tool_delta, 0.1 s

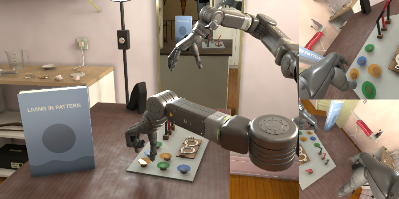R 136 297 1258, 0 100 0, -99 0 -10, 96, tips 15 -12 123, 21 106 124, 4 106 125, -13 107 122, -28 104 102. L -34 490 909, -1 100 1, 67 1 -74, 38, tips 15 -10 124, 15 -83 125, 6 -44 75, -10 -40 67, -21 -39 59. Camera 541, -1 32 95, 100 3 0

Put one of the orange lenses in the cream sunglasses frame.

R500500500500500500500 L500499507501500503501t500500500i500500500m500500500r500500500l499500500
